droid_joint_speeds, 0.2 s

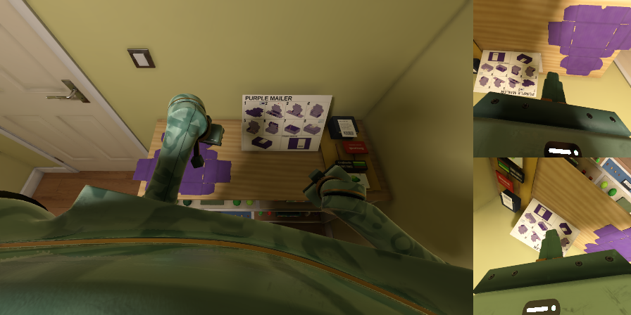R joints 5 37 -48 127 27 -98 33, 346 -184 351, 58 -4 -81, -66 56 -50, 0. L joints 3 -1 -14 123 46 -136 63, 378 166 398, 34 -1 -94, 0 100 -1, 0. Torso joints 676. Base. Camera 75 14 895, 47 10 -88, 21 -98 0

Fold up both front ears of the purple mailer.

[-0.05, -0.40, 0.29, -0.03, 0.26, -0.46, 0.42, 1.00, 0.00, 0.00, 0.00, 0.00, 0.00, 0.00, 0.00, 1.00, 0.000, 0.000, 0.000, 0.00]
